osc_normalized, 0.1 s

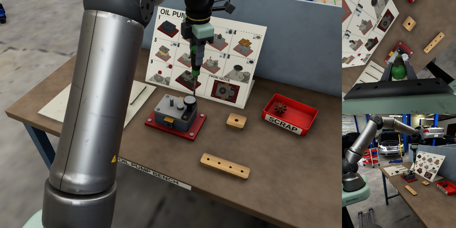R 637 29 264, 0 -1 -100, -72 -70 0, 33. Camera -47 -217 741, 64 31 -70, 43 -90 -1

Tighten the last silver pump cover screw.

[0.001, 0.002, -0.028, -0.002, 0.001, 0.278, 0.98]
